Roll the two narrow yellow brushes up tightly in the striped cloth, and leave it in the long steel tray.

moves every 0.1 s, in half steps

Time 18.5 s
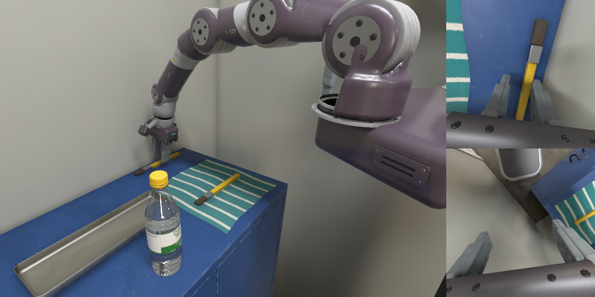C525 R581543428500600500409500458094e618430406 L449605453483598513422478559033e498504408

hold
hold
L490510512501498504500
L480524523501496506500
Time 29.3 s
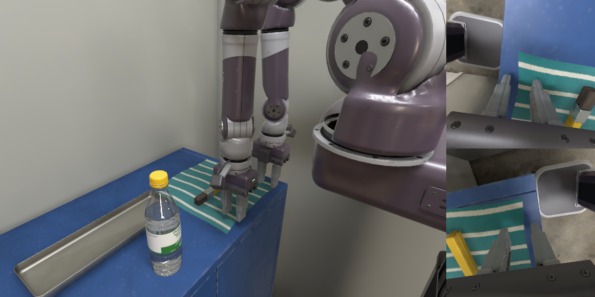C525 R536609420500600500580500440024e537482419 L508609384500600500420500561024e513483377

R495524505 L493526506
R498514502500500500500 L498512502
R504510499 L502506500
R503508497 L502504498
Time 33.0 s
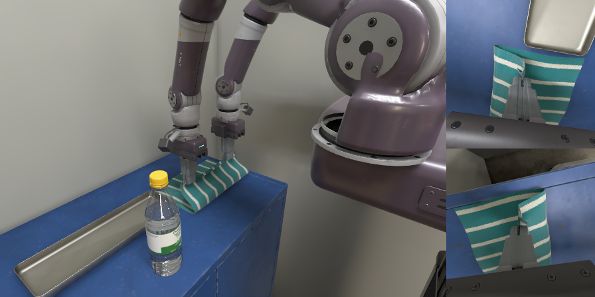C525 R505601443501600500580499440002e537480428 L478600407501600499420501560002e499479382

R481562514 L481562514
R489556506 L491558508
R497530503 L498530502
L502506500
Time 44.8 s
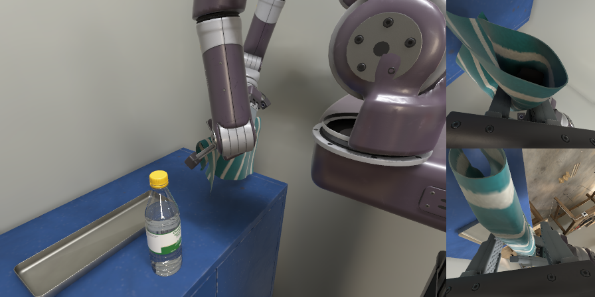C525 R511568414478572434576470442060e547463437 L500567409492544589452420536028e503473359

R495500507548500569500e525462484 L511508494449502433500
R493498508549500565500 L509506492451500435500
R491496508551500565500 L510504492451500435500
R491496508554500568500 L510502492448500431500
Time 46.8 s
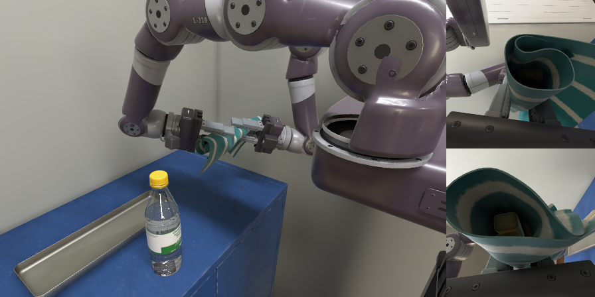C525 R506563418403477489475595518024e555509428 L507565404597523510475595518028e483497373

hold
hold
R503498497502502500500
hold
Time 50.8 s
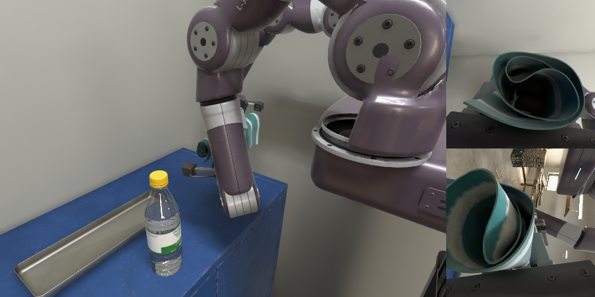C525 R514566412516525404526406480024e539496444 L499563410483479596523404484056e502507359

L503498497505500503460
L502498498500500500490
R502496498 L502498500500500500490
L502500500500500500490
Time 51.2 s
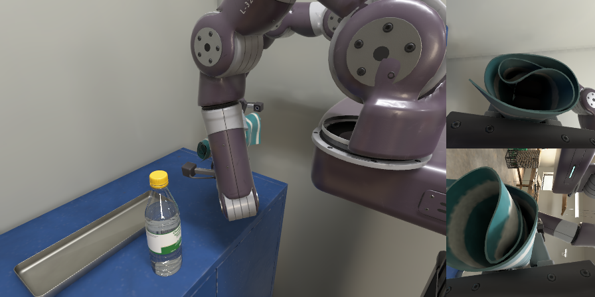C525 R514566412516523404524405481024e538497444 L499562410484477596525405481028e503508358

hold
hold
hold
hold
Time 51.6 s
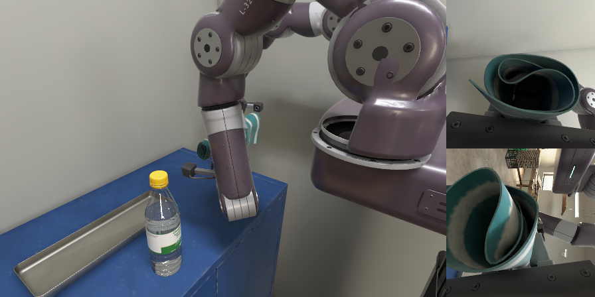C525 R514566412516523404524405481024e538497444 L499562410484477596525405481028e503508358

hold
R502498500498500502524
hold
hold
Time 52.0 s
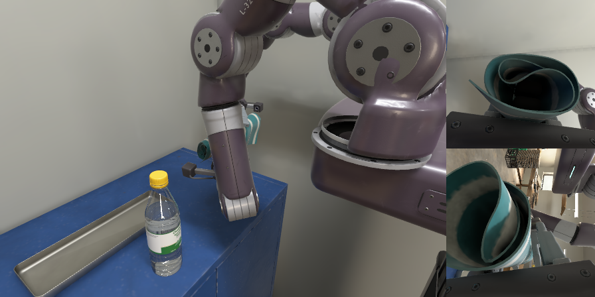C525 R514566412516523404525405481048e539498444 L499562410484477596525405482028e503508358

R503498497500500500500
R502498500503500503512 L502498500497500495500
R500498508511500514500 L500502500488500482500
R497496515520500524500 L500504500478500472500
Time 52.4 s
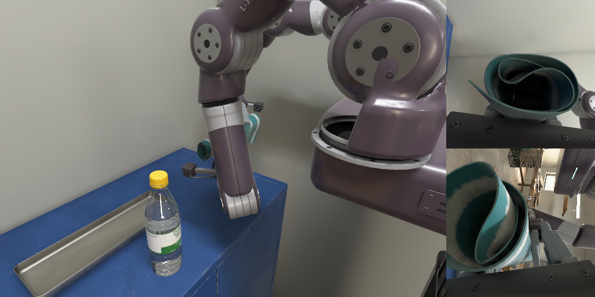C525 R514566413515527405529407478060e539495444 L499563410482482597519403486028e503506359

R498494519523500532500 L502504500472500465500
R501490522528500537500 L504506499471500459500
R504484530531500540500 L504508499466500454500
R507478533534500544500 L503508497460500449500
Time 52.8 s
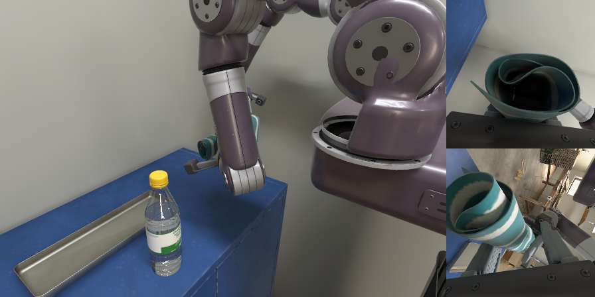C525 R513564418504548413552424461060e544480444 L499565410481511598489401509028e503491359

R517474531537500547500 L505510497457500444500
R526470525540500551500e529444494 L507510494457502442500e515408484
R534468523542500550500e567406479 L509508494454502440500
R542468524542500550500e573412476 L509508492455500442500
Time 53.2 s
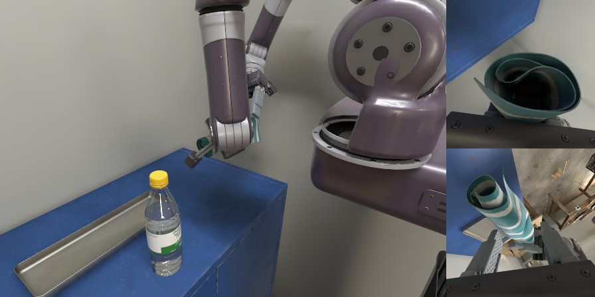C525 R518558424481569430574463444060e556459441 L500567409495547588449423538029e505471356

R548470522539498547500e571430480 L509506492458500446500
R547474520534498542500e566444484 L507504494460500449500e495472503
R545480519531500538500e561458489 L507504494464500455500
R544484515528500533500 L505502493469500462500
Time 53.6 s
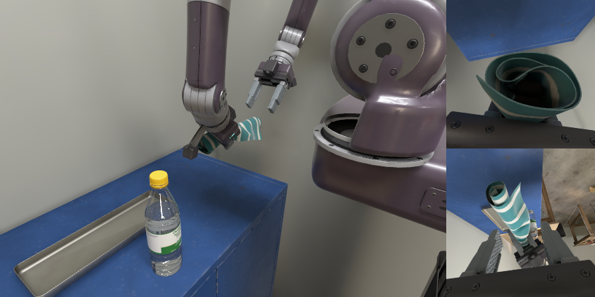C525 R528553429456574449579505439060e571446438 L502568408518569570426462556029e504461357

R544486513523498530500 L507502492474500465500
R535490509517498523500 L507500494480498472500
R517494502510498510500 L505498497489500486500
hold
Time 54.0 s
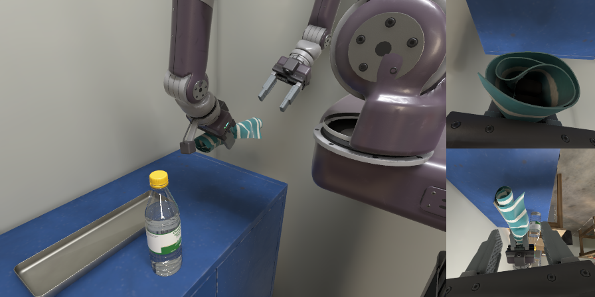C525 R535551431444572458577526441060e579443437 L503569407532574559421486560029e501460360

R502498498500500500500
hold
hold
hold
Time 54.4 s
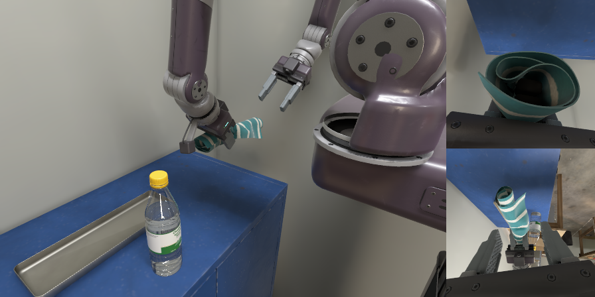C525 R535551431444572459577526441060e580443437 L503569407532574559421486560029e501460360

hold
L456498495500498500500
L412498490
L396500482502498500500
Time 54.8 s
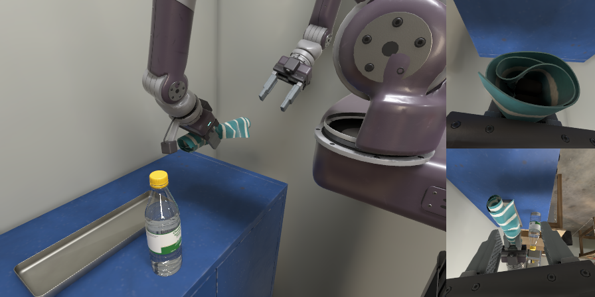C525 R535551431444572458577526441060e580443437 L491569406532574559421486559029e496462358

L396500473502496500500
L404500463
L415500457
L419502448
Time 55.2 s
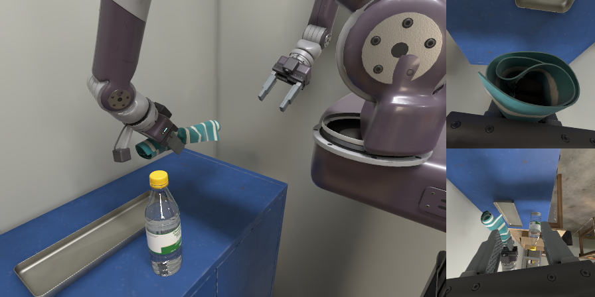C525 R535551431444572459577526441060e580443437 L470569398531573560420486558029e485467350

L418502442
L417504438
L419506438
L424508443
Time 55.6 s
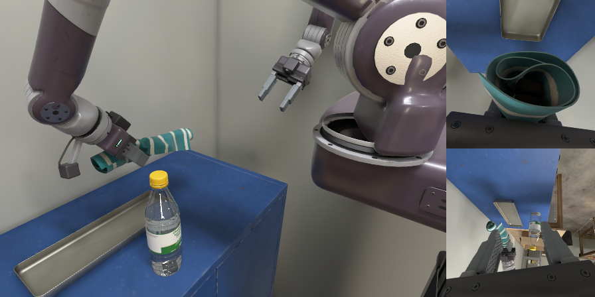C525 R535551431445572458577526441060e580443437 L451571384531573560420486558029e477474341

L429512448
L434522451
L435532453
L438550460
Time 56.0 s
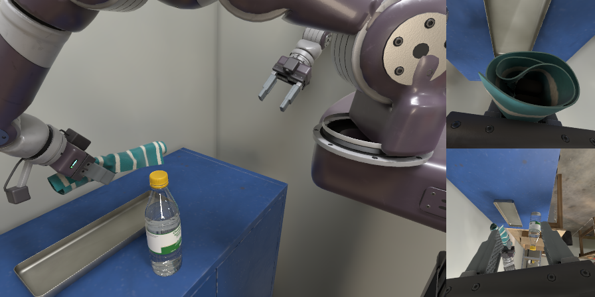C525 R535551431444572459577526441060e580443437 L436577373531574560420487558029e470486333

L444568467
L449580472
R502500500 L458580478
L479550488
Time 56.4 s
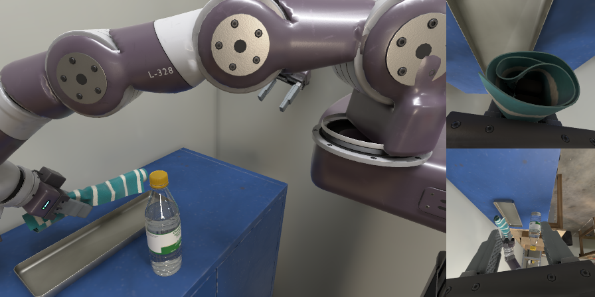C525 R534551431445572459577525441060e580443437 L426593367532574560420487558029e467513329

hold
L503498503
hold
hold
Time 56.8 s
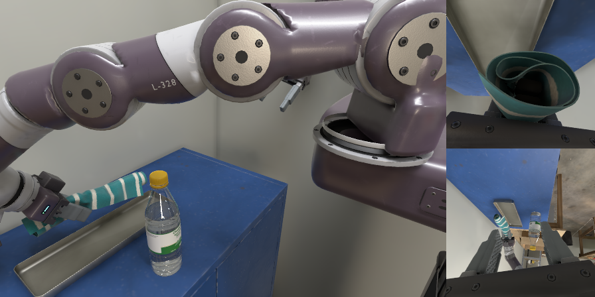C525 R535551431445572459577526441060e580443437 L425594367531574560420486558029e467517329

hold
hold
hold
hold
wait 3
